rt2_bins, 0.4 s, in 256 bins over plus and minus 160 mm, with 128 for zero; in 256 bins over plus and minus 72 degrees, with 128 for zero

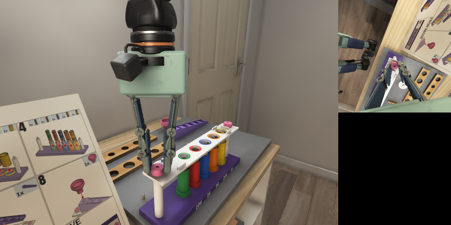R 405 212 161, -1 0 -100, 77 64 0, 22. Base. Camera 193 414 345, 64 -70 -32, -74 -67 -1

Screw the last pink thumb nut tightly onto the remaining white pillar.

0 128 128 127 127 128 44 223 128 128 128
